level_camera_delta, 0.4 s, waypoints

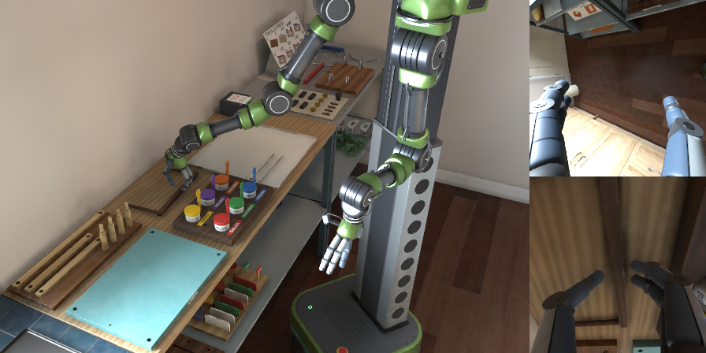R -335 1260 1807, 0 100 0, 93 0 -38, 36, tips 0 -27 145, 12 26 146, -12 26 147. L 203 1126 1207, -35 83 -43, 43 55 72, 126, tips 0 75 145, 12 -74 147, -12 -74 147. Base. Camera 1305, 0 56 83, 100 0 0

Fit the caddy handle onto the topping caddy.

R500527500500499500490t500505500i500496500m500495500 L500500500501500499500 B500500500
